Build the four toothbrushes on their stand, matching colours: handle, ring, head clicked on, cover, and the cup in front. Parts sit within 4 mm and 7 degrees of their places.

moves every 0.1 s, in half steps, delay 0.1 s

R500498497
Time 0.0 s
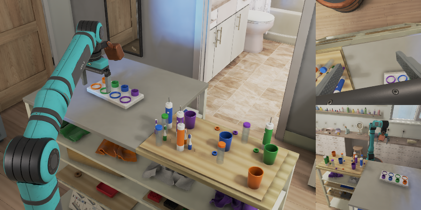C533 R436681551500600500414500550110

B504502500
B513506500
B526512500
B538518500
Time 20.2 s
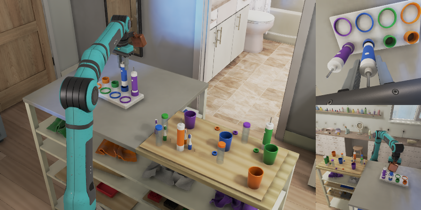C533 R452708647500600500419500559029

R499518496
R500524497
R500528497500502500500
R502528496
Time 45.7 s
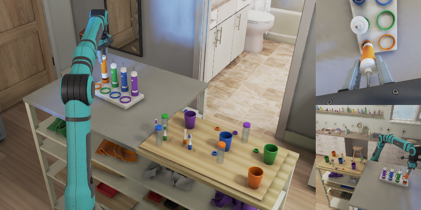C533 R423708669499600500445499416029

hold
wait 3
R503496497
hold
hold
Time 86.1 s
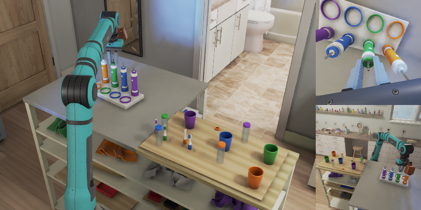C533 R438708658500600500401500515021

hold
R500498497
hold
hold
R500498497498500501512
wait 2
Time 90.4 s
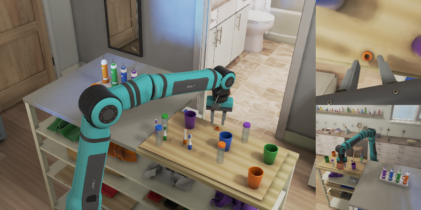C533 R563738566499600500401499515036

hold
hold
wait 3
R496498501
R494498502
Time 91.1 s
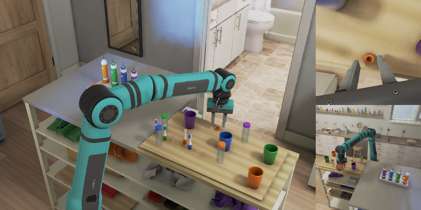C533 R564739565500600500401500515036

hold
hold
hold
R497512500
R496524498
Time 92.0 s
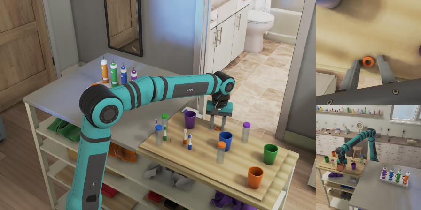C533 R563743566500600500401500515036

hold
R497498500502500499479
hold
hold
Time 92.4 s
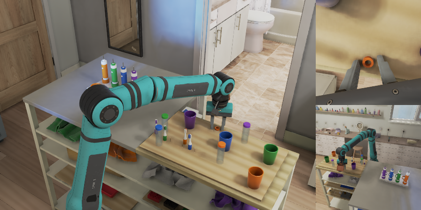C533 R563744566500600500401500515033

hold
hold
R499498498500500500493
R497498500500500500504
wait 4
R493484504
R488470513
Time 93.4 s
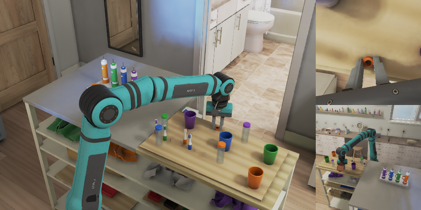C533 R563744566500600500401500515021

R469454540
R449446569
R429444592
R418444604
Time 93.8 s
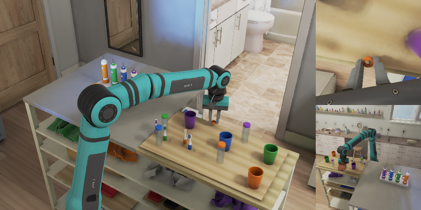C533 R557736575500600500401500515021

R411448607
R406448608
R403452608
R402452607
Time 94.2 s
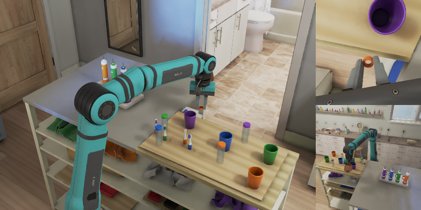C533 R545729590500600500401500515021

R398454605
R395454602
R394456601
R391456598
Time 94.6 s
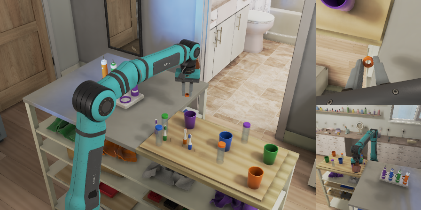C533 R529722607501600500401501515021

R390458596
R387458593
R386456592
R383456589
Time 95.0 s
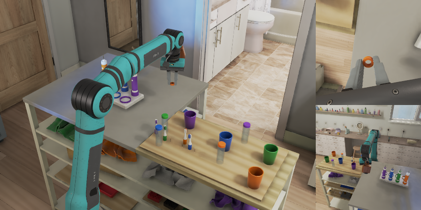C533 R512716623501600500401501515021

R381456586
R380458581
R377458578
R376458577
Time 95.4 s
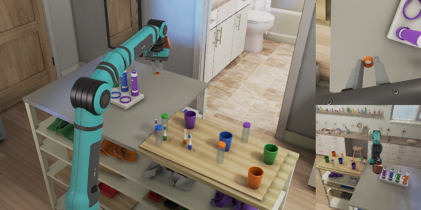C533 R493709637501600500401501515021

R373458574
R373460571
R371460568
R371462565
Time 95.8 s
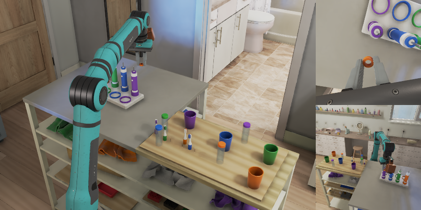C533 R473703649501600500401501515021

R368464562
R367466560
R363470556
R363474553
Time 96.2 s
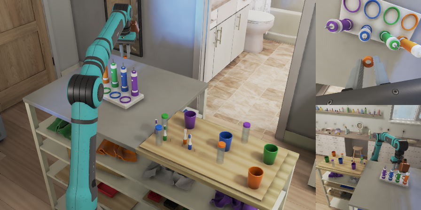C533 R452697659501600500401501515021

R365482549
R372492545
R399506533
R431516521
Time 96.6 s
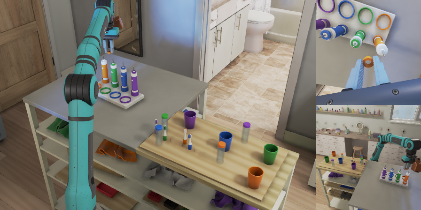C533 R430695668501600500401501515021

R463514509
hold
hold
hold
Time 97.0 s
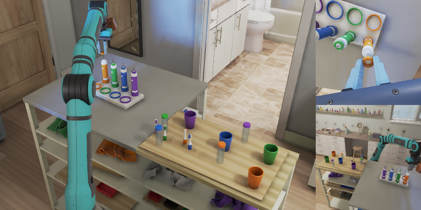C533 R424698670500600500401500515021

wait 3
R502498496
R503498495
hold
R505496496
hold
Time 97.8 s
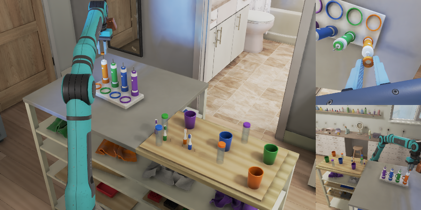C533 R424698670500600500401500515021

hold
hold
R502522496
R502546496
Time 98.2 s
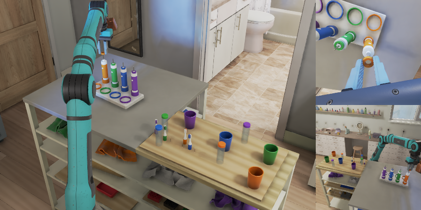C533 R424698670500600500401500515021

R502552496
R502540496
R500530497
R500526497
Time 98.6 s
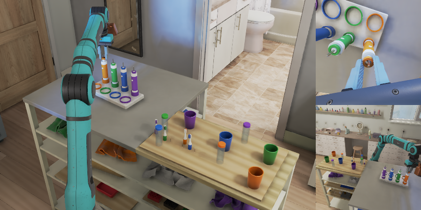C533 R424706670500600500401500515021

R500516497
R500506497
hold
hold
R500498497498500501512
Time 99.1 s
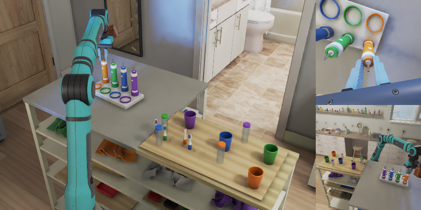C533 R424708670500600500401500515021

hold
hold
hold
R502488496
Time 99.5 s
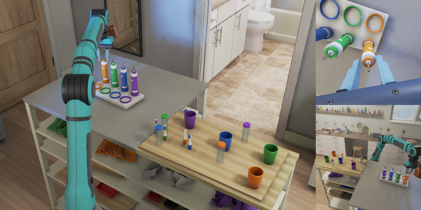C533 R424708670500600500401500515033

R502472496
R509452486
R525430468502498499500
R545426439502494499500
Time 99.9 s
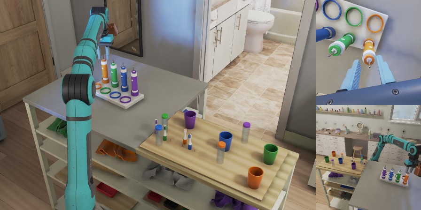C533 R425704669500600500401500515033

R564440412500490500500
R579462393500488500500
R589482385500488500500
R590496381500488500500
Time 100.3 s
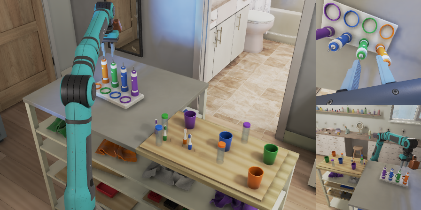C533 R435695656500600500401500510033

R592506380500488500500
R592514380500488500500
R589518380500488500500
R589522380500488500500
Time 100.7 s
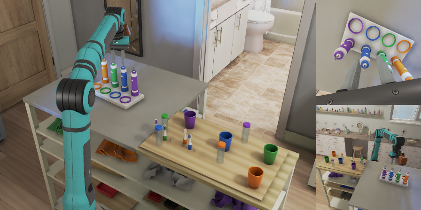C533 R449697637499600500400499504033

R589522380500488500500
R590524381502488499500
R590524381500486497500
R590524381499486498500
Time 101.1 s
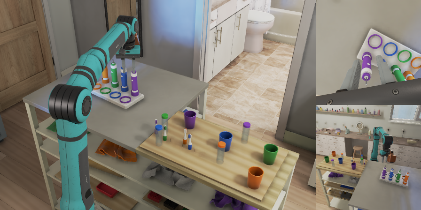C533 R464701619499600500400499497033

R590524381499488498500
R590524381500488500500
R589524380500488500500
R587524381500488500500
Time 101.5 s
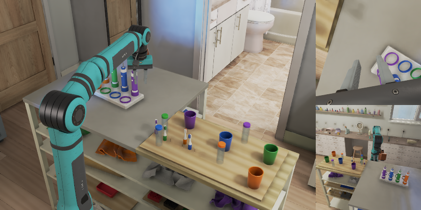C533 R478705600499600500401499489033

R587526381499488498500
R589526383499488498500
R589526383499486498500
R589524383500486497500
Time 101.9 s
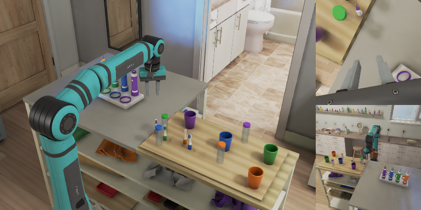C533 R492710581499600500402499483033

R589526383500488497500
R587526381499488498500
R589526383499488498500
R589528383499488498500
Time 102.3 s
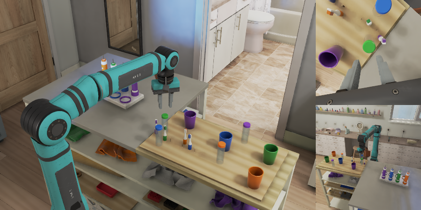C533 R507714563499600501403500476033

R589528383499488498500
R587528384499488498500
R586530388499488498500
R576528402499490498500
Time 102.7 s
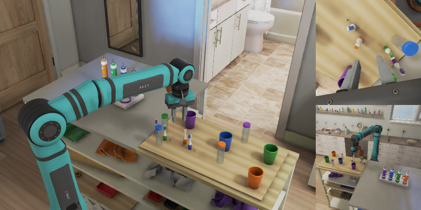C533 R521719544499600501405500469033

R558526423499492498500
R537518449499494498500
hold
hold
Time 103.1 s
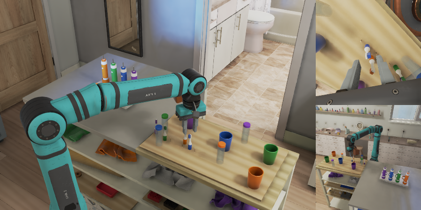C533 R530723532500600501407500464033

hold
R499498498
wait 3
R496498501
hold
R496498501
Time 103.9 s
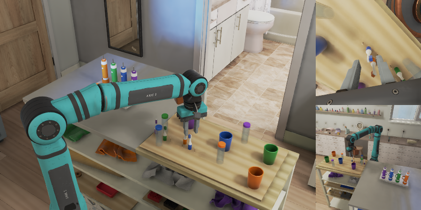C533 R530724532500600500407500464033

hold
hold
R497530500
R497564500
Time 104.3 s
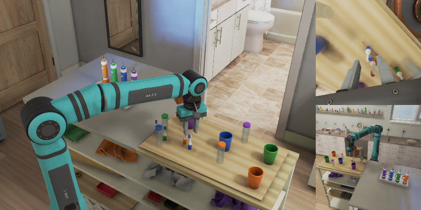C533 R530724532500600500407500464033

R497594500
R499600498
R499578498
R499550498
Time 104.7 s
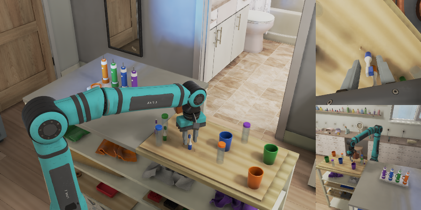C533 R530738532500600500407500464033

hold
hold
hold
R497500500500500500474
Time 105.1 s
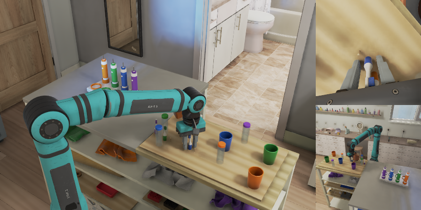C533 R530742532500600500407500464033

hold
hold
hold
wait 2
R499482498
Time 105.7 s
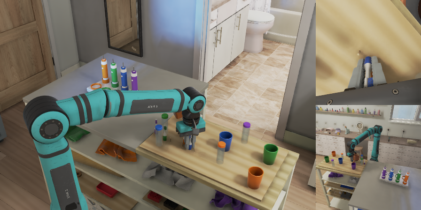C533 R530743532500600500407500464014

R497462500
R494426502
R488398511500498500500
R477384531500496500500
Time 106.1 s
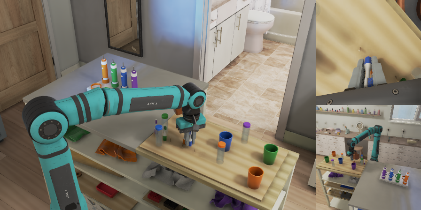C533 R530736532500600500407500464014

R460384554500492500500
R444400578500488500500
R431418595500486500500
R423438607500484500500
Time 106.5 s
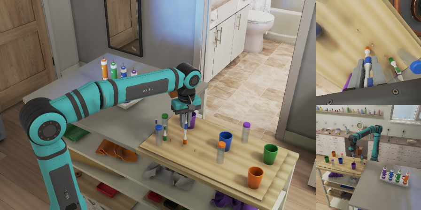C533 R524719541500600500408500460014

R419452614501482502500
R417462618501482502500
R415466619501482502500
R415470619501482502500
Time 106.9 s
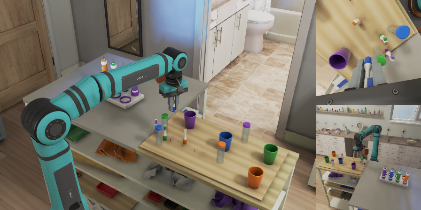C533 R512711559500600499413500452014

R415472622501482502500
R415472622503482500500
R415472622501482502500
R414472620501482502500
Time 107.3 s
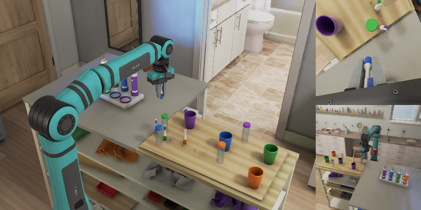C533 R499706579500600500418500443014

R415472619501482502500
R415472619501482502500
R417472621501482502500
R415474622501482502500
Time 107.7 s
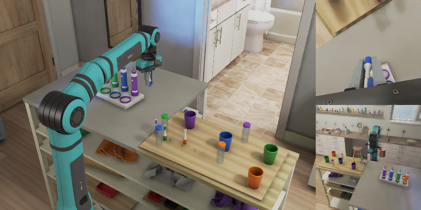C533 R485702598500600500424500435014

R415474622501484502500
R417476621500482500500
R417476621500482500500
R417478621501482502500
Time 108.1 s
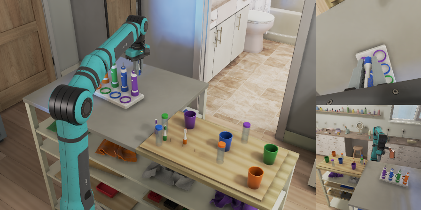C533 R472698617500600499430500428014

R415480619501482502500
R418486616501482502500
R423492610501484502500
R439502588501488502500
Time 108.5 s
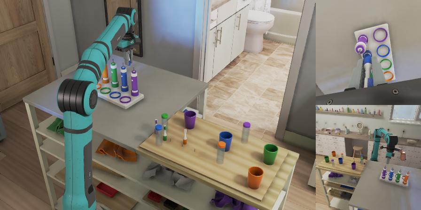C533 R459695637500600500438500422014

R455508561500492500500
R475508532
hold
R497500503503498500500
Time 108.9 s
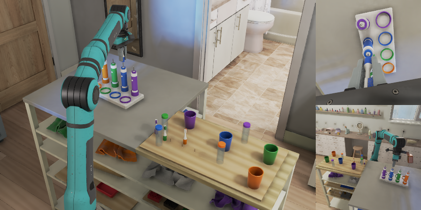C533 R452696647500600499442499419014

hold
hold
R500498497500500500500
hold
hold
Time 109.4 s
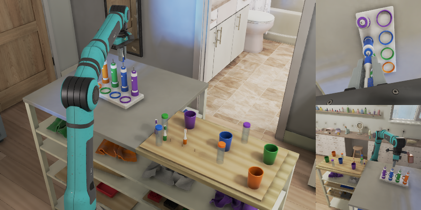C533 R452697647500600500442500418014

R502500496502500499500
R502506496504500499500
R502514496
R503520497
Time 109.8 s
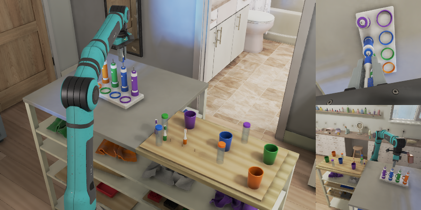C533 R452697647500600501442501419014

R502526499
R500530497
R500534497
R500538497
